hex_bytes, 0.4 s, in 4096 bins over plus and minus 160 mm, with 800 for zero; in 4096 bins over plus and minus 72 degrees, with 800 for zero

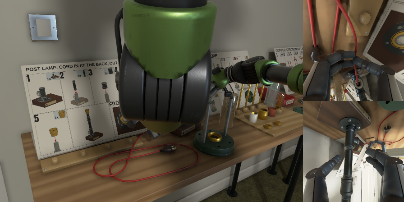R 173 293 834, -80 59 4, 4 12 -99, 60, tips 0 -39 145, 12 38 146, -12 38 147. L 17 403 738, 8 86 50, -58 -36 73, 0, tips 0 7 130, 12 -5 132, -12 -5 131. Base. Camera 451, 2 36 93, 100 -5 0

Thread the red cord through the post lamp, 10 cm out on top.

80080080080080080085E80080080080080080080080080080080E8047FD7FB802FED800800800800800800800800800800800800
